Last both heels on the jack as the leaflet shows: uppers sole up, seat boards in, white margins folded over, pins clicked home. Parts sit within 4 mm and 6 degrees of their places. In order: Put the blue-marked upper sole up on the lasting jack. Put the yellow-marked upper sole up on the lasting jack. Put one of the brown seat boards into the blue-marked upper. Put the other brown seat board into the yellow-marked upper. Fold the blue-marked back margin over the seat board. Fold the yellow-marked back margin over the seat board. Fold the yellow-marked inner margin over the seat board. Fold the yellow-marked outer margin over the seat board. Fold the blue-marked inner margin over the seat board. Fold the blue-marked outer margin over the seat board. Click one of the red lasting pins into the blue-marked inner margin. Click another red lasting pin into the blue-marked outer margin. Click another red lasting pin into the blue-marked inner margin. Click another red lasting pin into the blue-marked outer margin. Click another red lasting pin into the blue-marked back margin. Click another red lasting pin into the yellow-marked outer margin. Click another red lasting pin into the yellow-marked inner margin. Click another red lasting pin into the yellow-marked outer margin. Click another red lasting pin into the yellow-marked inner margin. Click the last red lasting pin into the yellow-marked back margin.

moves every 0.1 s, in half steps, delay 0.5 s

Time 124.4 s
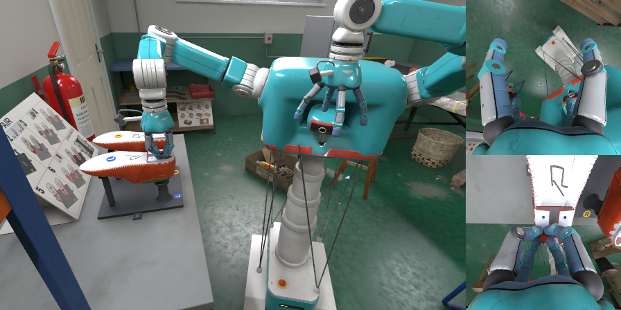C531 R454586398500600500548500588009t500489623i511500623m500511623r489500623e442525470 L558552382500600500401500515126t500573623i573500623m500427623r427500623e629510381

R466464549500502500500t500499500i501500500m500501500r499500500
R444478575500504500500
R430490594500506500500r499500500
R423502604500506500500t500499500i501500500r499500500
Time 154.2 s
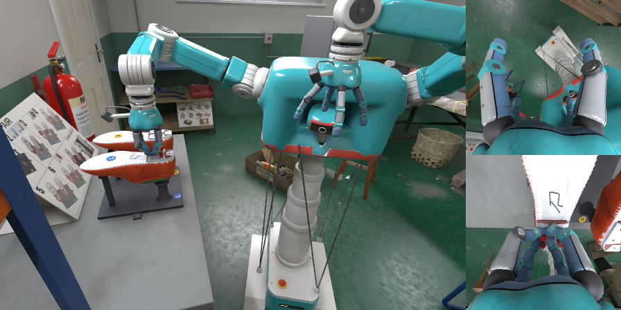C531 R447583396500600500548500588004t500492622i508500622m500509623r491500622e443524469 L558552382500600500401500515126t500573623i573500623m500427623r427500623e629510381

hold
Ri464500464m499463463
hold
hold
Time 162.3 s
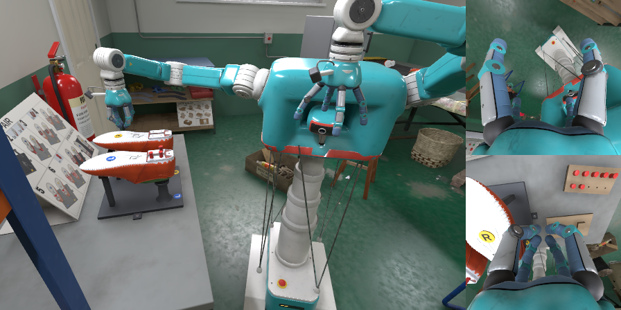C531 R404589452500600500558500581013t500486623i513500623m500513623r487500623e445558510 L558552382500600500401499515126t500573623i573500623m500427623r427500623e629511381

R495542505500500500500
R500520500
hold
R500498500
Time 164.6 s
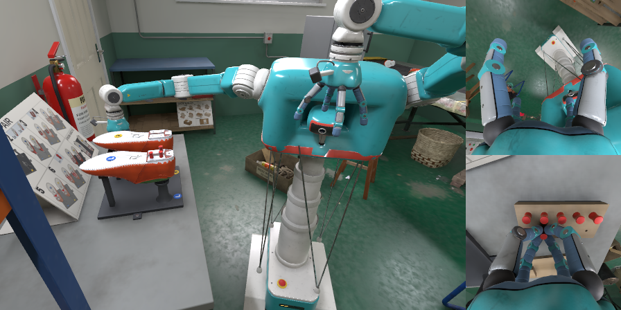C531 R389623472500600499563501578008t500489624i511500624m500511624r490500624e449571515 L558552382500600500401499515126t500573623i573500623m500427623r427500623e629511381

R508408490r520500486
R521398471500498500500
R539398452500496500500
R553406436502494499500
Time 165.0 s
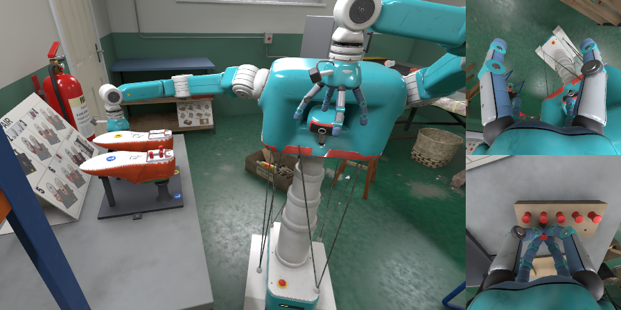C531 R389622472500600499563501578005t500491622i510500622m500509623r491500623e449570515 L558552382500600500401500515126t500573623i573500623m500427623r427500623e629511381

R561420425502494499500
R566434416500494500500
R569444411499494498500
R574452407499494498500
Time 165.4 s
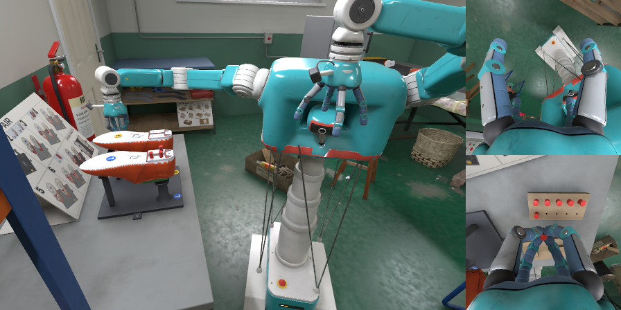C531 R391604469499600499562502579005t500491622i510500622m500509623r491500622e448562516 L558552382500600500401500515126t500573623i573500623m500427623r427500623e629511381

R576458405500494500500
R577464402500494500500
R577470402499494498500
R578478404499494498500
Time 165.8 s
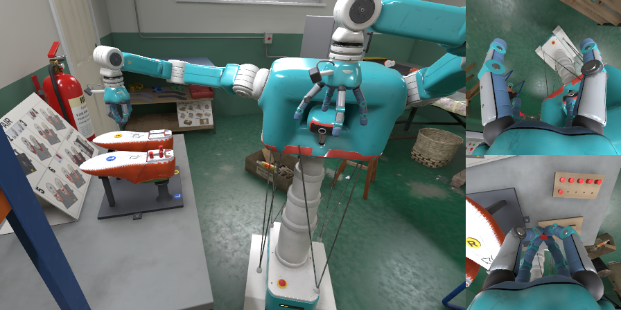C531 R404586453499600500558501582005t500491622i510500622m500509623r491500622e445556511 L558552382500600500401500515126t500573623i573500623m500427623r427500623e629511381

R578482404498494499500
R573490410498494499500
R565498420
R547506444500498500500
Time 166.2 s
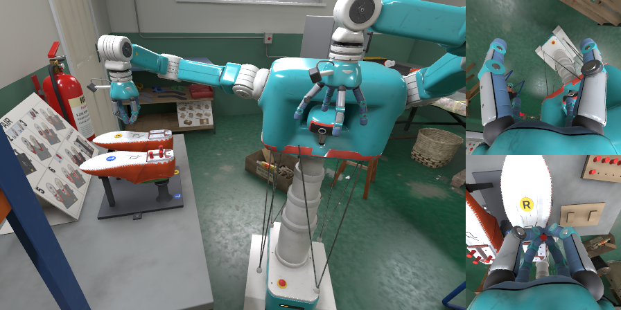C531 R421577433499600500554500584005t500491622i510500622m500509623r491500622e441549500 L558552382500600500401500515126t500573623i573500623m500427623r427500623e629511381

R530514465
R515524486
R503526497498498499500
R499516502
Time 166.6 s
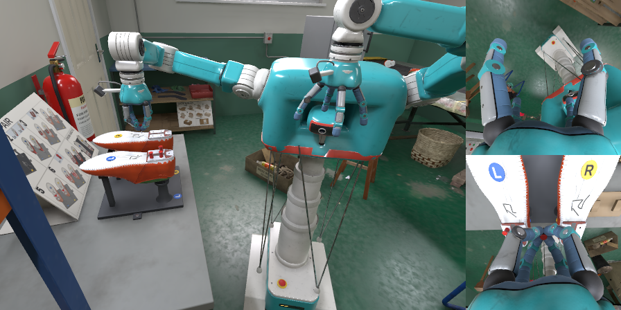C531 R436574415500600500551500586005t500491622i510500622m500509623r491500622e439537485 L558552382500600500401500515126t500573623i573500623m500427623r427500623e629511381

hold
hold
hold
hold
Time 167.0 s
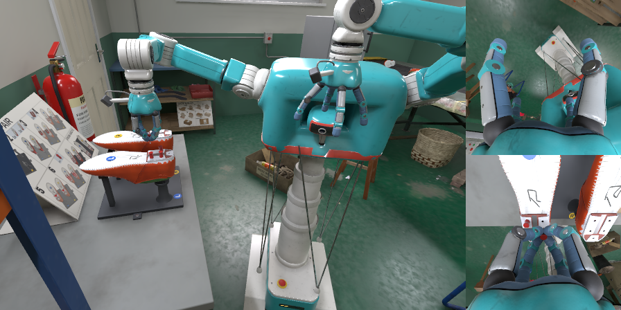C531 R445577404499600501550500587005t500491622i510500622m500509623r491500622e440530477 L558552382500600500401500515126t500573623i573500623m500427623r427500623e629511381

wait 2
R501500502
R502504499
R502508499
R502508499
R501508502
R501508502e500492500
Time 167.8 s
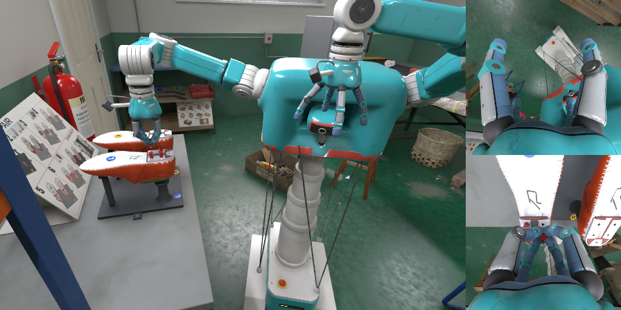C531 R445580404500600500549500587005t500491622i510500622m500509623r491500622e440531477 L558552382500600500401500515126t500573623i573500623m500427623r427500623e629511381

R501510502
R501510502
R501510502
R500512500
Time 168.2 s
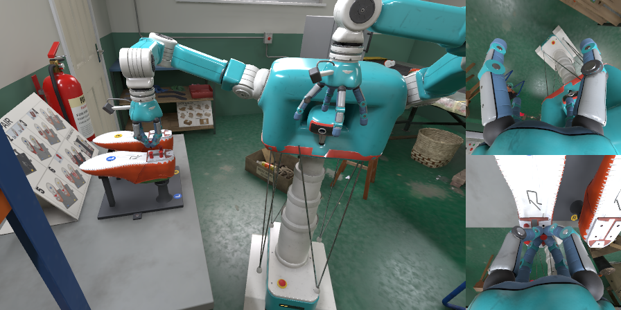C531 R445582404500600500549500587005t500491622i510500622m500509623r491500622e440531477 L558552382500600500401500515126t500573623i573500623m500427623r427500623e629511381

R501514502m501479486
R499514502m501479486
R499518502m501479487
Rm501480487r520499487
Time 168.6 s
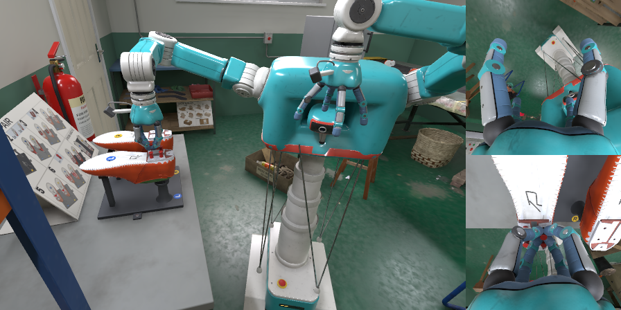C531 R445584404500600500549500587005t500491622i510500622m500509623r492500622e440530477 L558552382500600500401499515126t500573623i573500623m500427623r427500623e629510381

Rm501480487
Rm501480487
Rm501480487
Rt500512493i482499489m501482489r517499489
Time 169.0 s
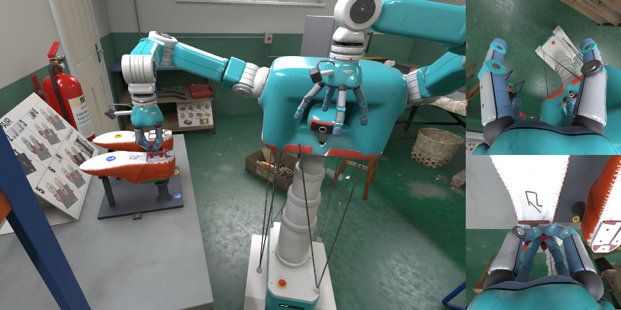C531 R446585404500600499549501587005t500491622i510500622m500509622r492500622e440530477 L558552382499600500401499515126t500573623i573500623m500427623r427500623e629510381

R499504502t500505497i492500496m501492496r508500496
R499498502t500499500i501500500m500501500r499500500
R501496502t500498500i502500500m500502500r498500500
Rt500498500
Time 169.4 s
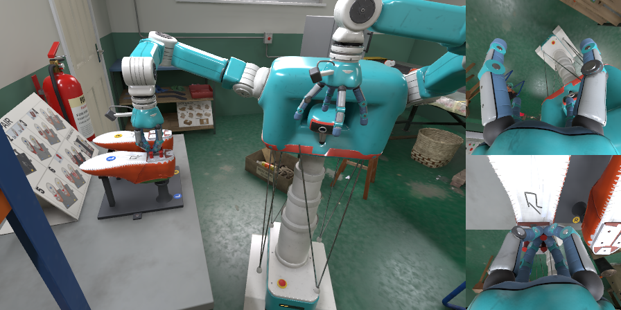C531 R445586404500600500549501587005t500491622i510500622m500509622r492500622e440530477 L558552382499600500401499515126t500573623i573500623m500427623r427500623e629510381

R501496502
R500494500
R499476502
R497456505
R482452519500502500500i499500500
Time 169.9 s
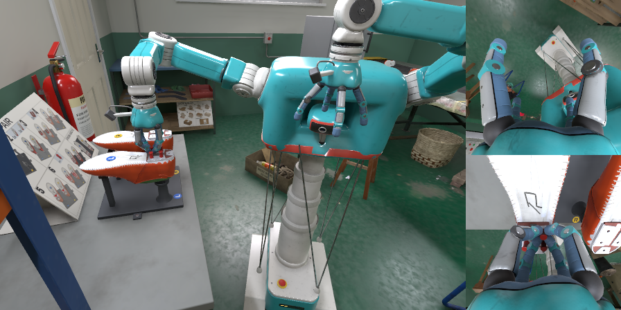C531 R445586404500600500549500587008t500489623i511500622m500511623r490500623e440530477 L558552382500600500401499515126t500573623i573500623m500427623r427500623e629510381

R467462538i500500501m500501500r499500500
R446480562500504500500t500499500i501500500m500502500r498500500
R431494581501506502500i501500501
R423508591501506502500t500499501e502558568
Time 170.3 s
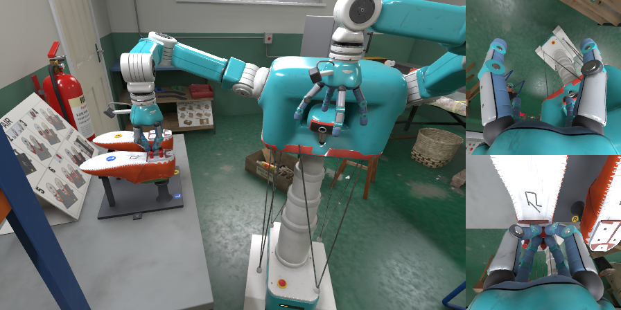C531 R445583404500600500549500587010t500488622i512500622m500511623r489500623e440530477 L558552382500600500401500515126t500573623i573500623m500427623r427500623e629510381

R422516594500506500500i501500501m500501501
R420524596502506499500i501500500
R421528592502506499500
R425534589501508502500
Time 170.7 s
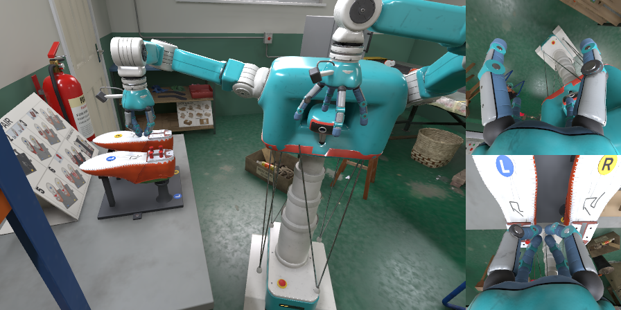C531 R436577413500600500551500586012t500487622i512500623m500512623r488500623e439536484 L558552382500600500401499515126t500573623i573500623m500427623r427500623e629510381

R425540589501508502500
R428546586500506500500
R429554583500506500500
R433564580
